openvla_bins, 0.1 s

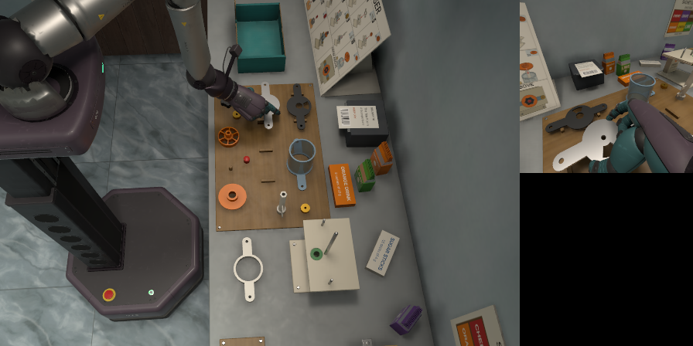R 18 -202 1322, 38 -2 92, 74 60 -30, 48, tips 15 5 124, 15 90 126, 6 44 63, -10 42 57, -22 42 51. Base. Camera 1163, 1 -44 -90

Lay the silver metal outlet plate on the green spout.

132 135 112 128 128 128 87 128 128 128 128 128 128 128 128 128 128 128 128 128 128 128 128 128 128
